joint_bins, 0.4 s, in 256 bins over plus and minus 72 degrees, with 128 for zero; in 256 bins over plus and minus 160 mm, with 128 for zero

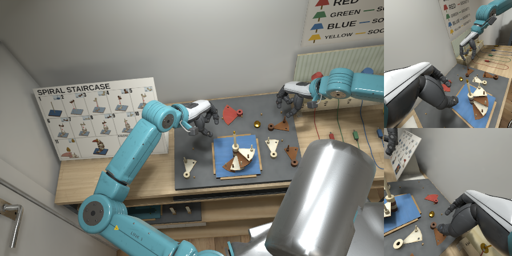R joints 92 50 -90 106 74 -45 50, 538 -118 945, -13 37 -92, 95 32 -1, 16, tips 15 25 124, 16 69 125, 7 43 74. L joints 89 51 -70 104 97 -62 17, 503 129 1029, -24 -28 -93, -77 64 0, 17, tips 15 -24 124, 15 -69 126, 6 -43 74. Torso joints 271. Base. Camera -28 191 1953, 51 0 -86, -24 -96 -14

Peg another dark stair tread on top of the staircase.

115 117 126 118 109 137 140 44 128 128 128 128 128 128 128 128 128 141 136 127 138 119 122 157 45 128 128 128 128 128 128 128 128 128 128 128 128 128
